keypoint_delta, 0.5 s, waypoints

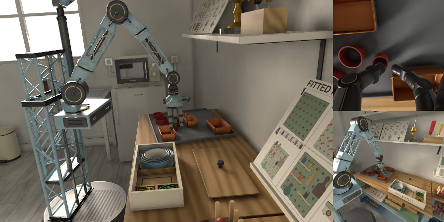R 20 535 1467, 0 100 0, 5 0 -100, 12, tips 0 -19 176, 30 123 159, 0 16 178, -30 121 160. Camera 604, -2 30 95, 100 6 0

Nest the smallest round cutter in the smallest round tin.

R500523500500500505500500496t500500501i500502498m500500500r500504496
